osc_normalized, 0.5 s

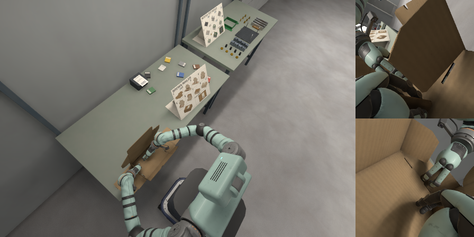R 488 -20 792, 15 1 -99, 10 99 3, 81, tips 11 -12 102, 18 93 103, 3 89 104. L 486 117 797, 30 -3 -95, 1 100 -3, 0, tips 14 -34 104, 21 -43 101, 3 -44 98. Base. Camera 203 233 2045, 22 -44 -87, -78 -61 11

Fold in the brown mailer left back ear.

[0.003, -0.001, -0.002, 0.000, 0.000, 0.000, -1.00, 0.011, -0.087, -0.072, 0.000, 0.071, -0.061, 0.000, 0.095, -0.069, 0.002, 0.000, -0.002, 0.000, 0.000, 0.000, 1.00, 0.000, 0.000, 0.000, 0.000, 0.000, 0.000, 0.000, 0.000, 0.000, 0.000, 0.000, 0.000]
